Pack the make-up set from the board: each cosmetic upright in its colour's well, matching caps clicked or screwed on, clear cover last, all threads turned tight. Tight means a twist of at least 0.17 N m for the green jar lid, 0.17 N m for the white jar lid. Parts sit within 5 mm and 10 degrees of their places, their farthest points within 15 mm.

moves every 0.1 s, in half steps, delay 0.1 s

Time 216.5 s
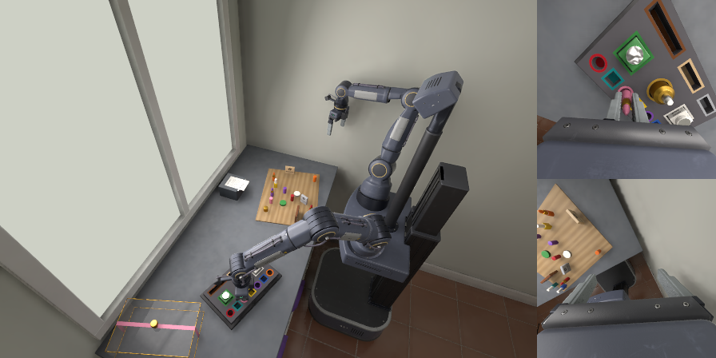C544 R592718574500600500570500571110e659649534 L480780374500600500493500600017e545679388

L502518501
L502510501499500498500
L502504501
hold
hold
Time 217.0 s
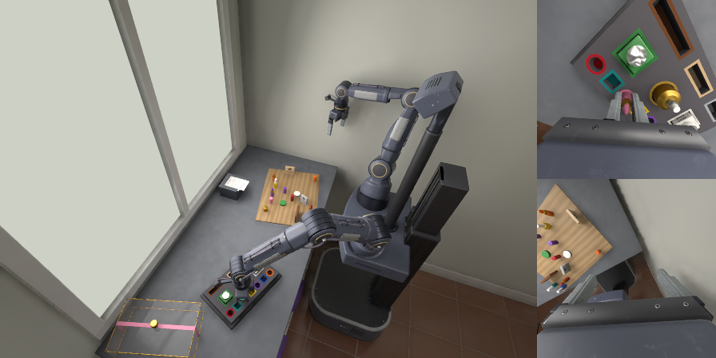C544 R592718574500600500570500571110e659649534 L480784374500600499493501600017e544681388

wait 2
L502500501500500500520
L502494501
L502470501
R504498501 L502438501
R507498502500502500500 L503414510
L506408525
R506500505 L513428557
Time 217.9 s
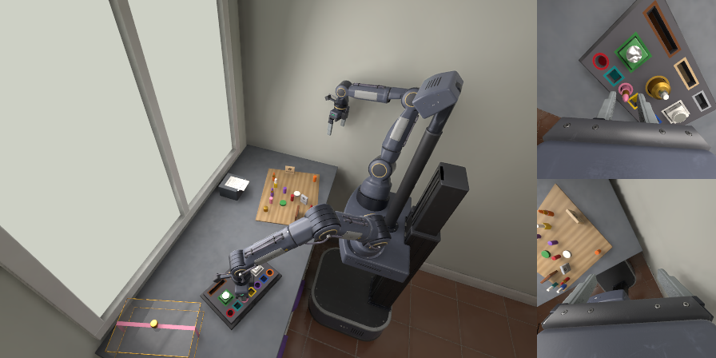C544 R593718574500600500570500571110e660649534 L481773375500600499493501600037e548676389

R506500505500502500500 L520458586
R506500505 L521480602500502500500
R507500502500502500500 L523488608
R507500502 L523494608502502499500
R507498502500502500500 L523496608e508486527
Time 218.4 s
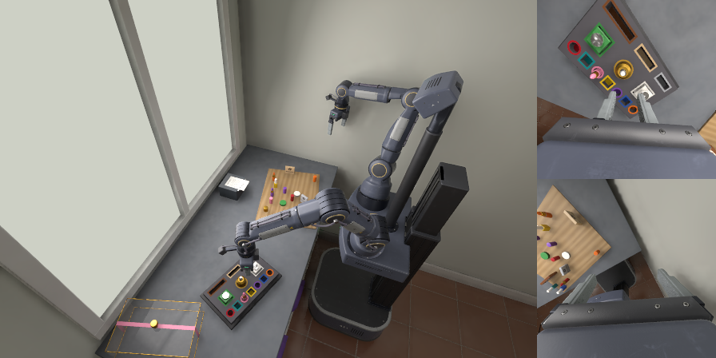C544 R594718575500600500571500570110e660649534 L485762396500600499493501600037e554666397

R507498504 L522500606500502500500
R509498503500502500500 L522500606500504500500
R507500504500504500500 L523498608
R507500504 L522498606
R507500504500502500500 L523500608500502500500
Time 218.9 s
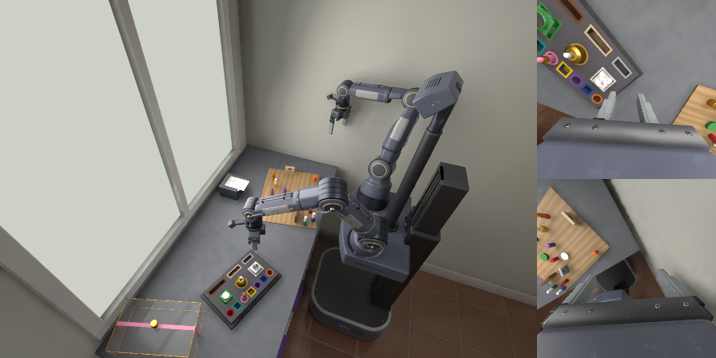C544 R595718576500600500573500568110e660649534 L490762425500600499495501600037e555663406

R507498502500502500500 L522500606
R507498502500502500500 L524498606502502499500
R507498502500502500500 L522498606502502501500
R509498503500502500500 L523498608
R507498504500504500500 L523498608500502500500
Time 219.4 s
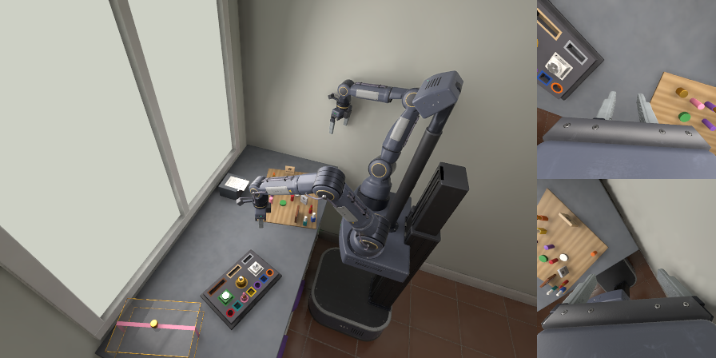C544 R596718577500600500574500567110e660649533 L496762454500600499497501600037e553664419

R507500502 L522498604500504500500
R506500500 L523500608
R507498502501502502500 L523500604
R507498502 L522498604502502499500
R507498502500502500500 L523500608
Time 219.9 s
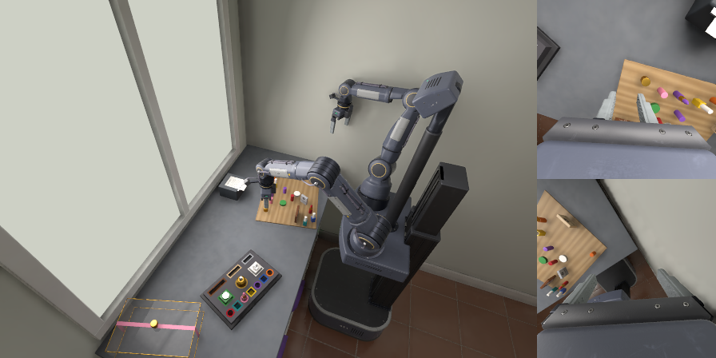C544 R598718578500600500576500565110e661649533 L501762482500600499499501600037e552667435

R507500504500502500500 L522502606501502502500
R507498504 L525508608501502502500
R509498503500502500500 L523514602
R510500505 L517528583
L514540560500502500500
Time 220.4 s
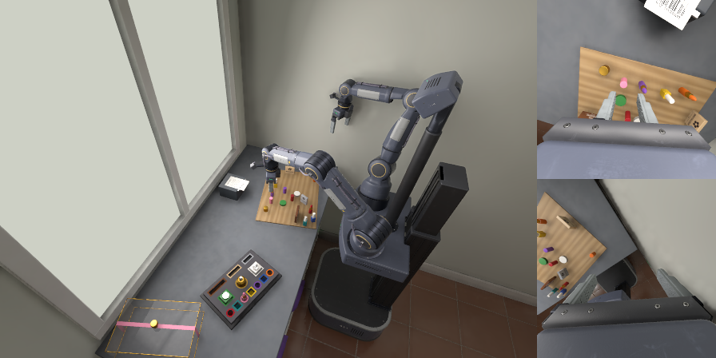C544 R598718578500600500576500565109e661649532 L507764511500600500501500600037e552676454

R510500505500504500500 L508536533
L504520511
L502508499
hold
hold
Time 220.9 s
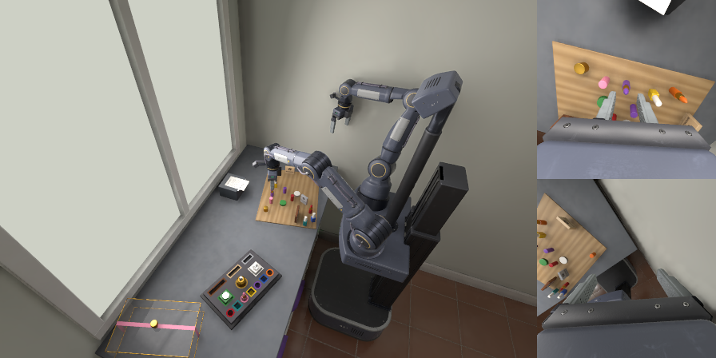C544 R598718578500600500577500564109e661649532 L508771519500600499501501600037e551682461

hold
hold
L501522498502500499500
L499546498
L499562498
L500556500501498502500
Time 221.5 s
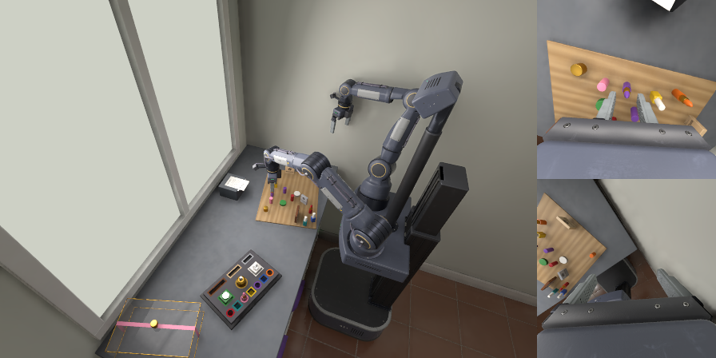C544 R598718578500600500577500564109e661649532 L508776519501600500501500600037e550684461

L502538499
L504522499
hold
L502500499
Le494504494
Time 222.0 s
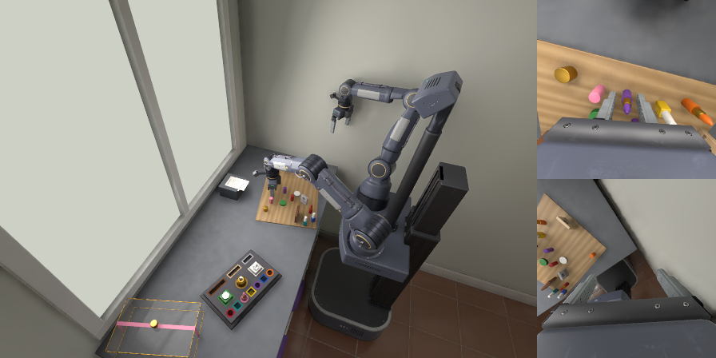C544 R598718578500600500577500564109e661649532 L508786519500600500500500600037e548688463

hold
hold
hold
L502498499500500500463
hold
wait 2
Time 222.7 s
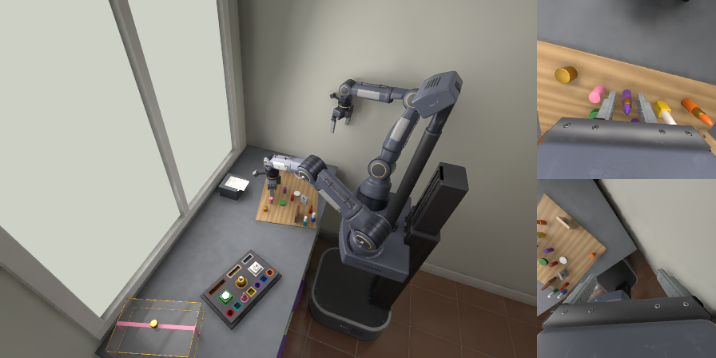C544 R598718578500600500577500564109e661649532 L508785519500600501500499600036e547689463

hold
hold
L502484499
L501456498
L501430483
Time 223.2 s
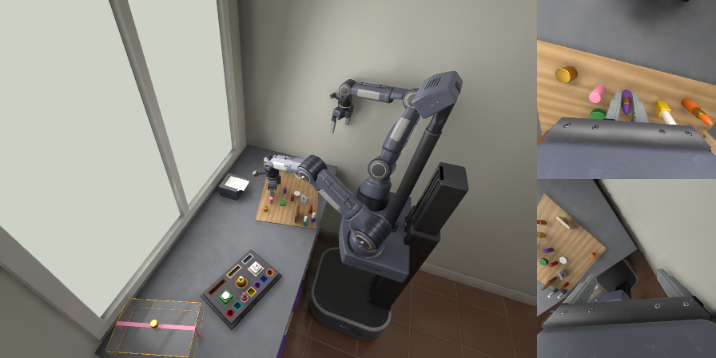C544 R598718578500600500577500564109e661649532 L508785519500600500500500600017e548688462

L499418456
L494428426
L490450405
L488472393
L489486388
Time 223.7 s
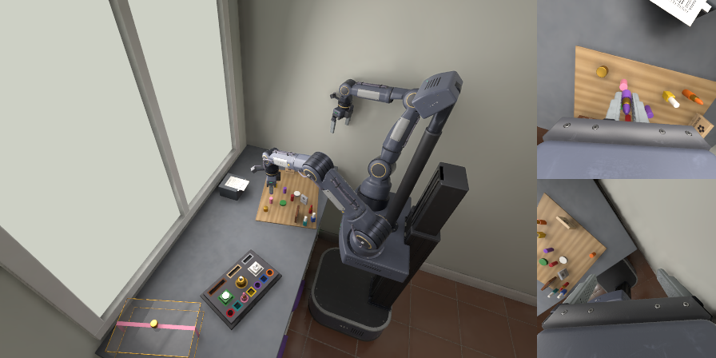C544 R598718578500600500577500564109e661649532 L506768505500600501501499600017e551674450

L489494388
L489498390
L489498388
L489498390
L489498388
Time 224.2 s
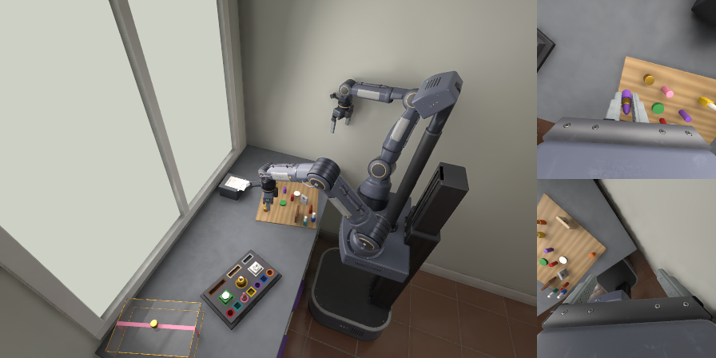C544 R598718578500600500577500564109e661649532 L503766475500600501501499600017e552666430

L488498386
L490498386
L489498390
L489498390
L489498388
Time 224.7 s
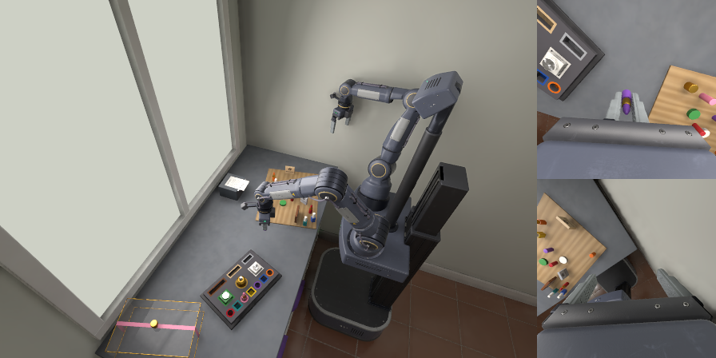C544 R598718578500600500577500564109e661649532 L499766446500600501501499600017e556662414

L489498388
L489498388
L489498390
L490500392
L489504388
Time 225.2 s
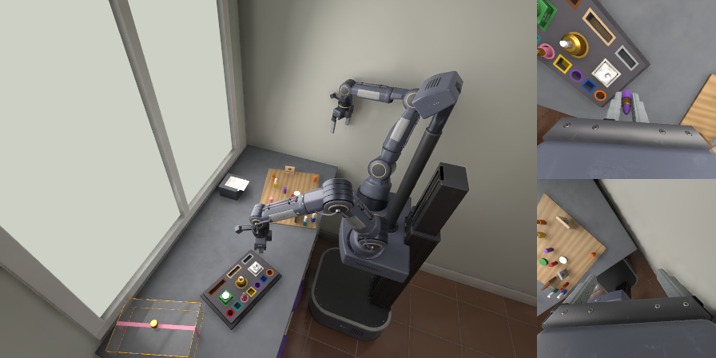C544 R598718578500600500577500564109e661649532 L496766416500600501501499600017e558662401

L489512390
L492526404
L493544431
L497546461
L502534485
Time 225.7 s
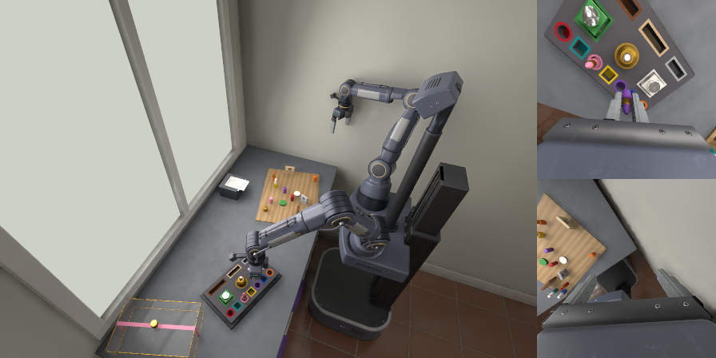C544 R598718578500600500577500564109e661649532 L493772390500600501500499600017e556667393

L503516497
hold
hold
hold
hold
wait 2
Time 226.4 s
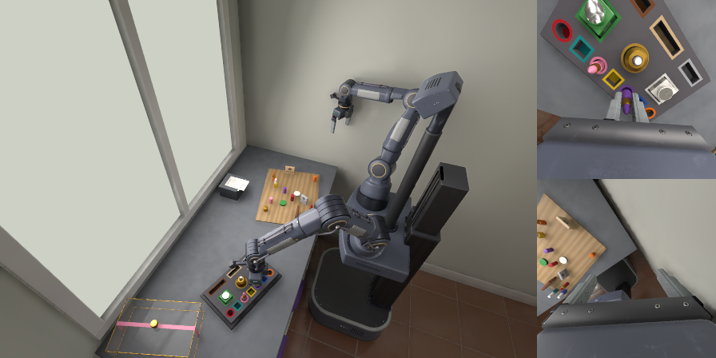C544 R598718578500600500577500564109e661649532 L493777388500600501500499600017e554669392

hold
L503496503
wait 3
L504508501
L505520503
L505524503
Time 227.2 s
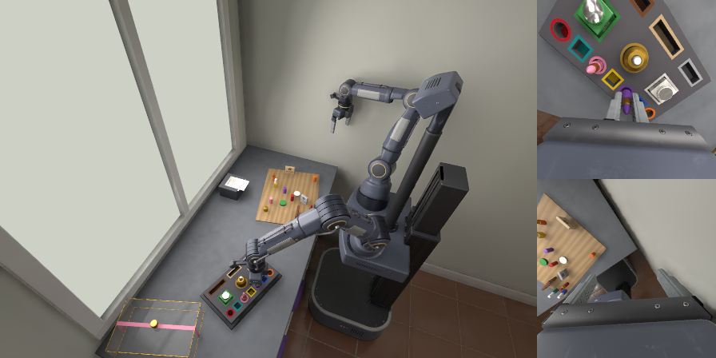C544 R598718578500600500577500564109e661649532 L493779388500600501500499600017e553669392

L502522501
L502516501
L502510501
hold
hold
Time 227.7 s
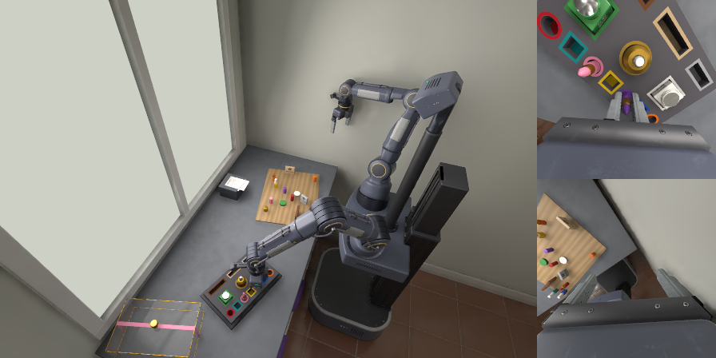C544 R598718578500600500577500564109e661649532 L493784388500600500500500600017e551671392

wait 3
L502498501500500500520
R511500507 L502492501
L502466501
R513500509 L504436505
L514416519
R516500510500504500500 L526414538
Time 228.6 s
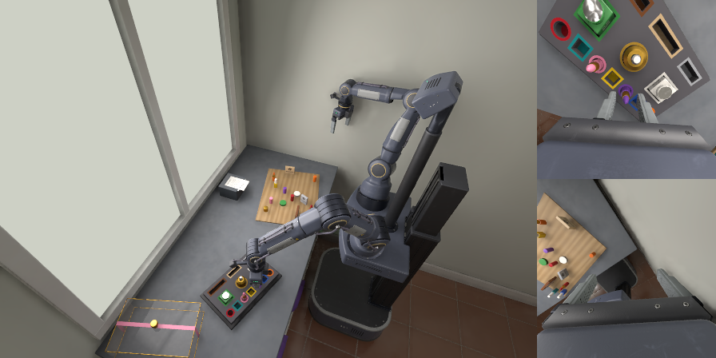C544 R598718578500600500577500564109e661649532 L493775389500600501500499600037e554668392

R516500512 L544436562
R519500513500506500500 L557464585
R519500515 L563484596500502500500
R521500514500506500500 L564490600e531478511
R524500516500506500500 L566494599500502500500
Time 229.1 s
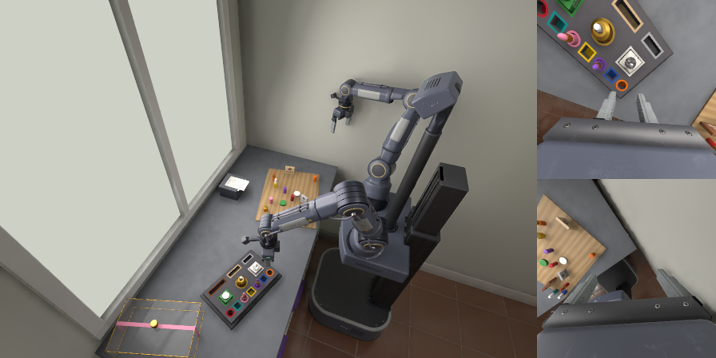C544 R599718578500600500577500563108e662649532 L506764407500600500501500600037e567658397

R526500517500508500500 L567496597
R529500520 L565498595500502500500
R530500522500508500500 L563498598
R532500524 L563496598500502500500
R535500525500510500500 L566496599
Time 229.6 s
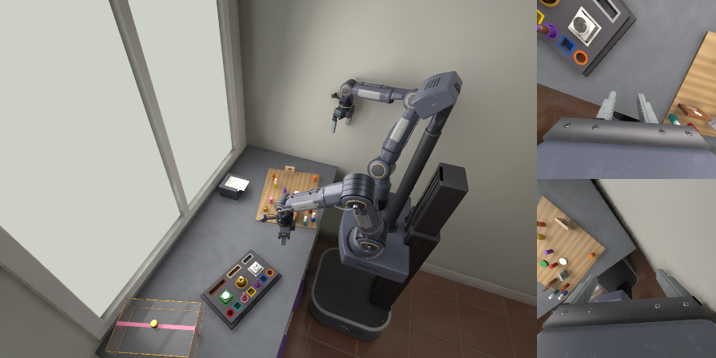C544 R599718578500600500579500562106e662649531 L522764433500600500503500600037e573654401

R537500524 L568496598500502500500
R538500528500510500500 L568496598
R538500530500510500500 L565498597500502500500
R540500529500512500500 L566498599
R507500504500500500500 L492496480500500500500
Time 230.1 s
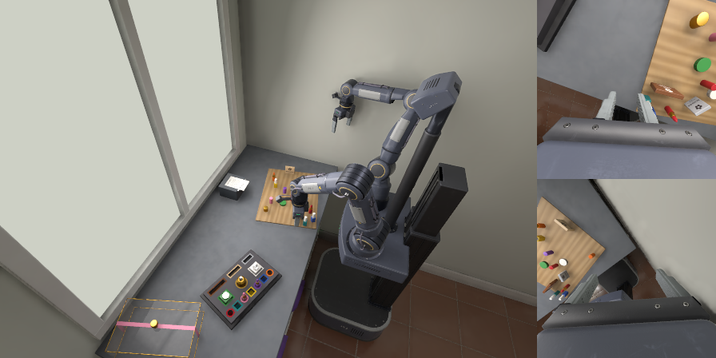C544 R600718578500600500580500561105e662649531 L538764458500600500504500600037e573652410

L464496438
R509500508499500502497
hold
R510502512
R509502510
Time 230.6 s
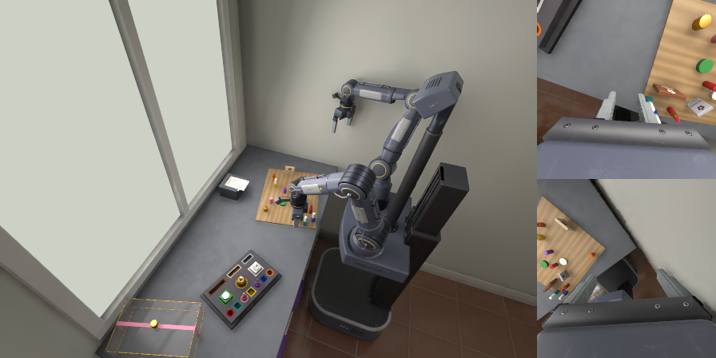C544 R601718578499600501579500561104e663649531 L535763453500600500505500600037e573652409

R501498496
R491492471
R475476451503498503500 L502498499
R456452446511498507500
R442434461514498512500
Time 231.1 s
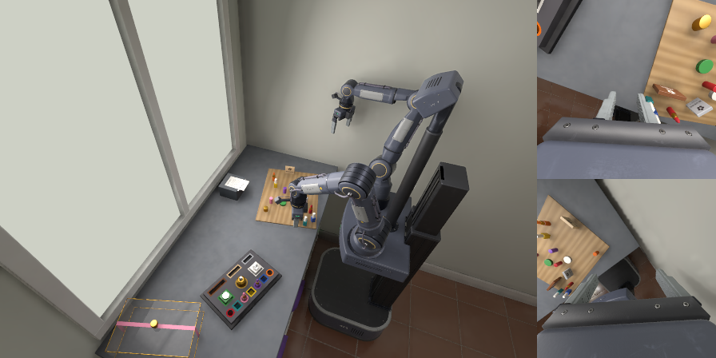C544 R597715572498600503579500561105e664649530 L535763453500600500504500600037e572652409

R434424483517498516500
R432418502520496517500
R435418514520496517500
R434418518520498517500
R433414521520498517500
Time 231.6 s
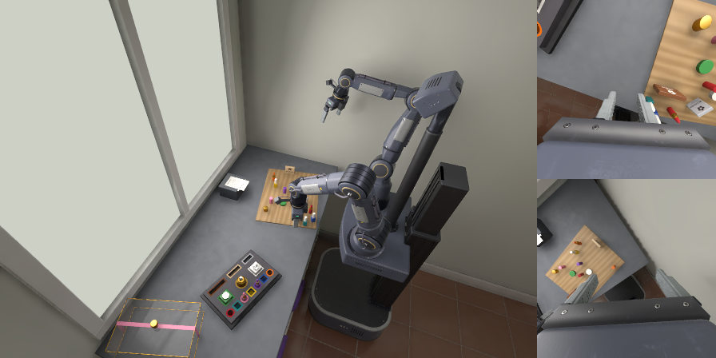C544 R579694570484597519578500563105e662650533 L535763453500600500504500600037e572652409

R435416520520496517500
R437416519520496517500
R441422518517498514500
R448432516511500509500
R462450512508500506500
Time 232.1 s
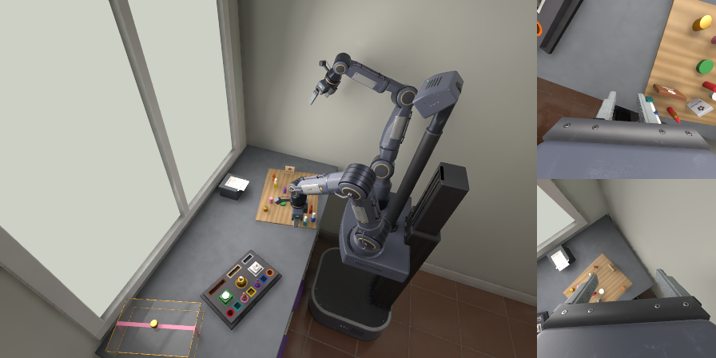C544 R562672576471590533576500565105e651650540 L535763453500600500504500600037e572652409

R479470506
R492484500
hold
hold
hold
L515498521
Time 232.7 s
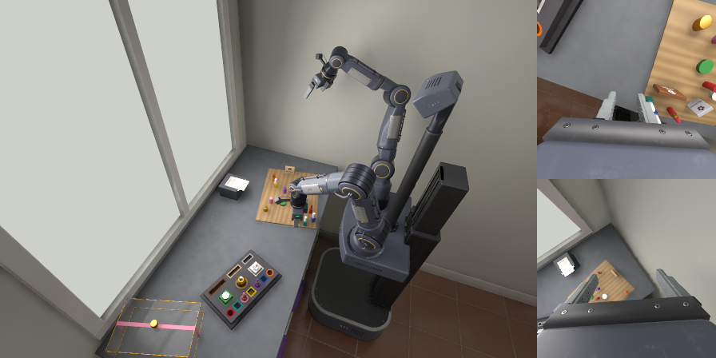C544 R557667577469588536576500565105e644650543 L535763453500600500504500600037e573652409

L531498545
L546498568
L554498580
R502498499 L556498585
L555502584
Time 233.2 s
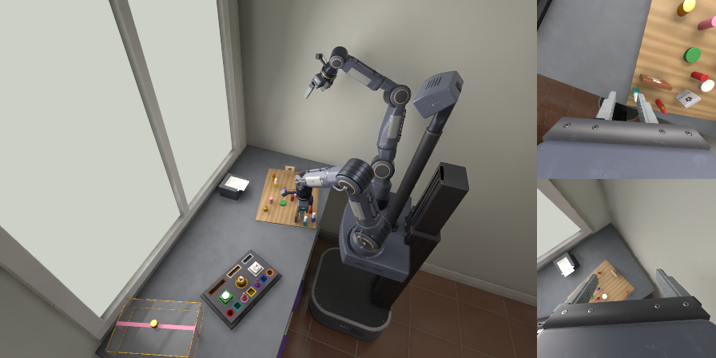C544 R557667577469588536576500565105e644650543 L543763466500600499504501600037e572652415

L556508585502502499500
L554516580
L543526564
L529534541
L515530521
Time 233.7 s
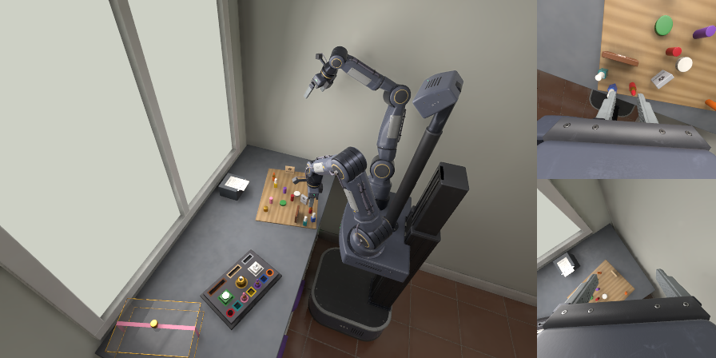C544 R557667577469588536576500565105e644650543 L556767487500600500505500600037e570654432

L506518506
hold
L501502498
hold
hold
